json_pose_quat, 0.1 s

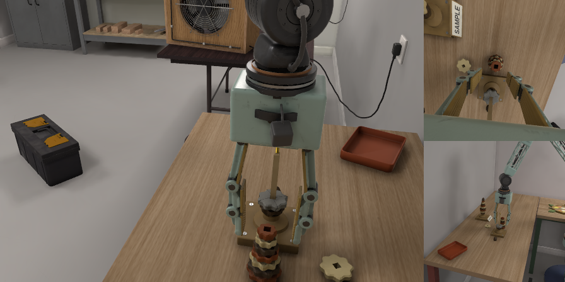R 667 260 899, 1 0 -100, -100 0 -1, 78. Base. Camera 690 -229 1323, -20 85 -49, 97 23 0
{"arm": {"position": [0.667, 0.260, 0.899], "rotation": [0.002, -0.708, 0.707, -0.003], "gripper": 0.078}, "base": [0.000, 0.000, 0.000]}

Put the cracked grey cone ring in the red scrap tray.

{"arm": {"position": [0.668, 0.300, 0.907], "rotation": [0.001, -0.708, 0.706, -0.001]}}
